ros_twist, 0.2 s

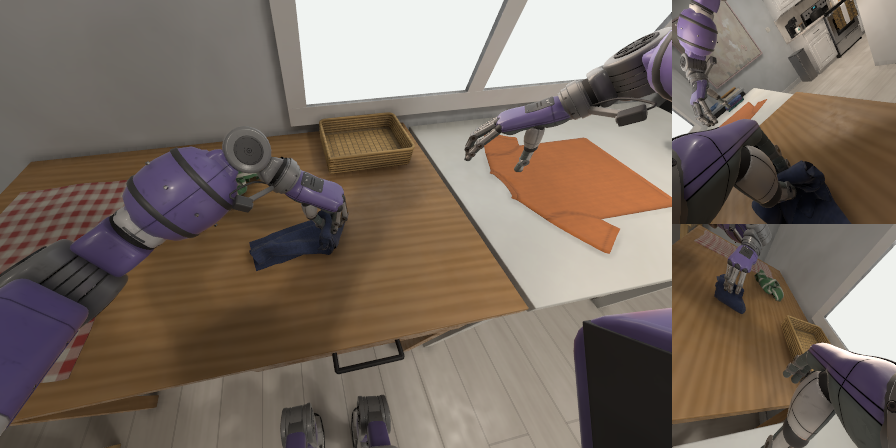R 550 -410 932, 0 0 -100, 51 86 0, 90, tips 15 -6 124, 21 100 125, 4 99 125, -12 100 121. L 452 -26 864, -1 -15 -99, 18 97 -15, 4, tips 14 -34 125, 22 -53 126, 7 -53 127, -13 -48 122. Base. Head -6 54. Camera 172 -8 1260, 59 -6 -81, -10 -99 0

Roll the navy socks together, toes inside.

right_twist: {linear: {x: 0.000, y: 0.000, z: 0.000}, angular: {x: 0.00, y: 0.00, z: 0.00}}
right_gripper: {position: 0.091}
right_thumb: {thumb_x: 0.000, thumb_y: 0.000, thumb_z: 0.000}
right_index: {index_x: 0.000, index_y: 0.000, index_z: 0.000}
right_middle: {middle_x: 0.000, middle_y: 0.000, middle_z: 0.000}
right_ring: {ring_x: 0.000, ring_y: 0.000, ring_z: 0.000}
left_twist: {linear: {x: 0.001, y: 0.093, z: -0.034}, angular: {x: -0.76, y: 0.09, z: 0.66}}
left_gripper: {position: 0.000}
left_thumb: {thumb_x: 0.000, thumb_y: 0.000, thumb_z: 0.000}
left_index: {index_x: 0.000, index_y: 0.000, index_z: 0.000}
left_middle: {middle_x: 0.000, middle_y: 0.000, middle_z: 0.000}
left_ring: {ring_x: 0.000, ring_y: 0.000, ring_z: 0.000}
cmd_vel: {linear: {x: 0.000, y: 0.000}, angular: {z: 0.00}}
head: {pan: 0.00, tilt: 0.00}
